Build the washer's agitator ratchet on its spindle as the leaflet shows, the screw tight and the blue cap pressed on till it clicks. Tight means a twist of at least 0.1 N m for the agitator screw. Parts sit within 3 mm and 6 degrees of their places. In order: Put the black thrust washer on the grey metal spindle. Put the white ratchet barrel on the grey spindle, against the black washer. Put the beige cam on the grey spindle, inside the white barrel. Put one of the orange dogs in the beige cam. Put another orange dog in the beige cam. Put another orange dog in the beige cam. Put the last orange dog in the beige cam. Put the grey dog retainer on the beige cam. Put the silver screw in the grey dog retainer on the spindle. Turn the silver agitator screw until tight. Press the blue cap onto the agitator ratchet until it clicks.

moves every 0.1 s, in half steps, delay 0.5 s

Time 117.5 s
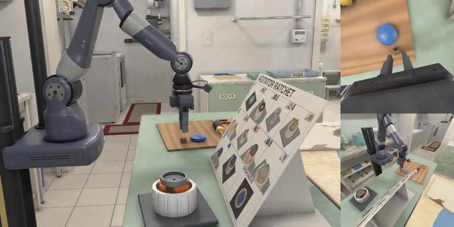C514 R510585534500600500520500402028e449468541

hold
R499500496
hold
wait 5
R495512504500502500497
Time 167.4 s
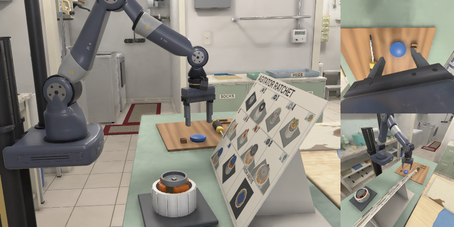C514 R523582540500600499410500456074e456472543

hold
R499498496
hold
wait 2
R498500499
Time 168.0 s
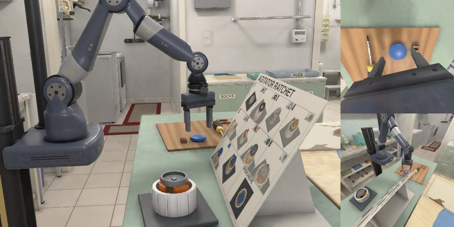C514 R523585540500600500410500456074e457473543

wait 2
R497514503
R495532504
R497538503
R498534501
R498520501
R498514499500500500472
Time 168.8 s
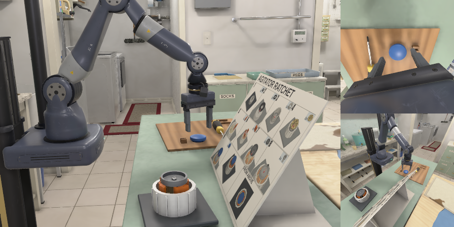C514 R523585539500600500410500456074e457473543

hold
R498514501
hold
hold
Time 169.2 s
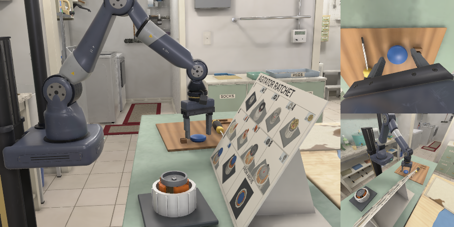C514 R522592540500600500410500456074e461476543

hold
hold
hold
R502498501
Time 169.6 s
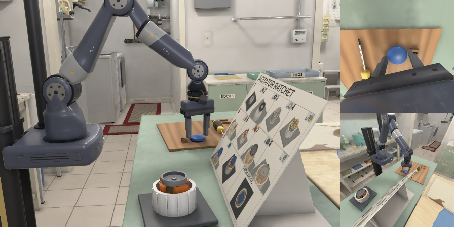C514 R522592540498600499410498456055e461476543

R502484501501498498503
R501480502501490498500
R498482501499480498512
R498488499499464498500
R498494499500450500510
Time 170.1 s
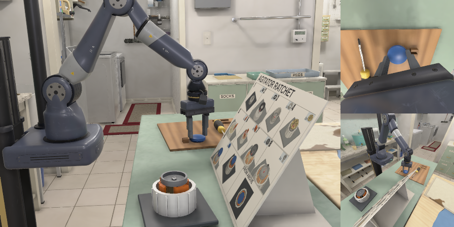C514 R522592540499600500410499456048e461476543

R497496497500446500500
R498496499500448500506
R498498499500458500500
R498498499500470500500
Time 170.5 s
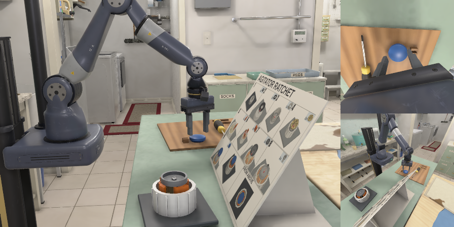C514 R522589540500600500414500449060e459475543

R498498499500486500500
R498500499500496500500
hold
hold
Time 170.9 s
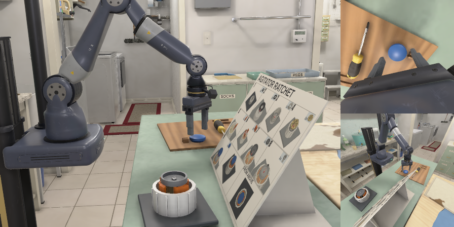C514 R522588540500600500440500420075e458474543

hold
R500498500
hold
hold
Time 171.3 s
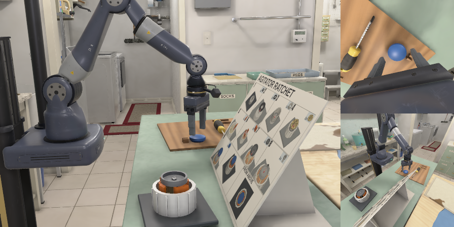C514 R522588540500600500452500412075e458474543

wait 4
R498510499
R498522499
R498526501
R500524500
hold
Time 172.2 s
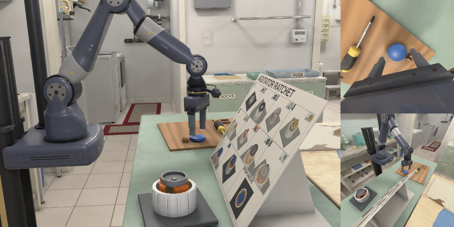C514 R522588540500600500452500412075e458474543

R498504499
hold
R498498499500500500472
hold
